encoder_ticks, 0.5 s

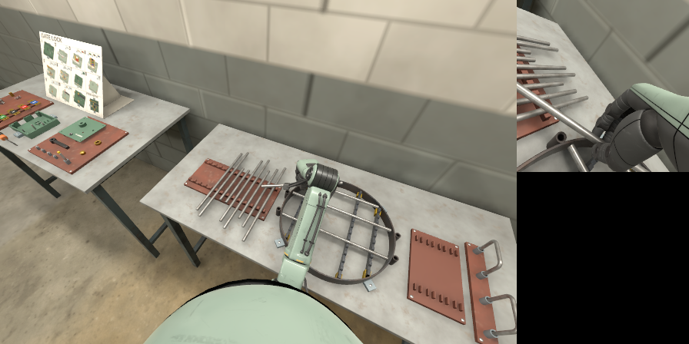R joints 27 18 108 14 -83 -21, 642 -207 86, 12 -6 -99, 99 -5 12, 6, tips 19 43 148, 31 68 150, 8 69 150, -14 51 67. Torso joints 616. Head -3 49. Camera 109 -5 774, 66 -4 -75, -6 -100 0
2350,2247,3273,2203,1103,1812,6,19,43,148,31,68,150,8,69,150,-14,51,67,616,2011,2602

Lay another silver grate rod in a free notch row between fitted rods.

2447,2226,3272,2137,1189,1932,0,22,68,138,29,56,145,7,58,144,-13,51,68,616,2011,2602
